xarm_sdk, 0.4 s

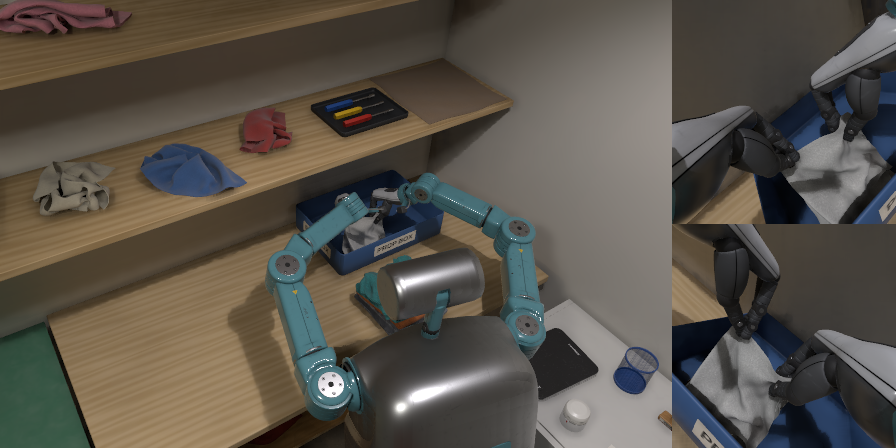R 722 -128 114, 8 24 -97, 90 39 17, 0, tips 16 37 125, 22 49 125, 3 47 125. L 710 -39 136, 18 -22 -96, -98 -1 -18, 0, tips 14 -45 123, 24 -45 124, 3 -52 126. Base. Camera -567 525 1311, 70 -29 -65, -35 -94 4
right.set_servo_cartesian([721.8, -127.9, 113.6, 170.0, -10.7, 115.4])
right.set_gripper_position(0)
right.move_thumb(15.6, 36.8, 125.0)
right.move_index(21.6, 48.8, 125.2)
right.move_middle(2.9, 46.5, 125.3)
left.set_servo_cartesian([710.1, -39.4, 136.0, -169.5, -12.4, -91.5])
left.set_gripper_position(0)
left.move_thumb(13.6, -44.9, 123.3)
left.move_index(23.9, -44.9, 123.8)
left.move_middle(3.2, -51.5, 125.9)
base.move(0.0, 0.0, 0.0)

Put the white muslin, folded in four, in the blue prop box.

right.set_servo_cartesian([740.0, -124.1, 104.4, 168.4, -10.5, 115.2])
right.move_thumb(19.5, 74.2, 105.8)
right.move_index(17.5, 24.0, 111.6)
right.move_middle(5.8, 34.8, 117.9)
left.set_servo_cartesian([732.1, -34.9, 126.2, -167.9, -11.9, -91.9])
left.move_thumb(16.9, -58.4, 117.9)
left.move_index(20.0, -36.8, 119.5)
left.move_middle(4.2, -45.1, 122.8)
base.move(0.0, 0.1, 0.0)
